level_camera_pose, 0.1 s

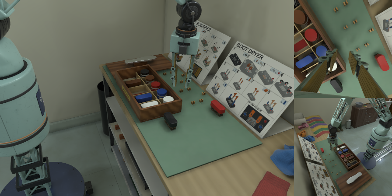R 165 597 1017, -1 100 1, 96 1 -27, 42. Base. Camera 1525, 0 56 83, 100 0 0
R541649504499600501596501473042 B500500500

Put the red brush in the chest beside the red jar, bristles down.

R552649499501600500599500488042
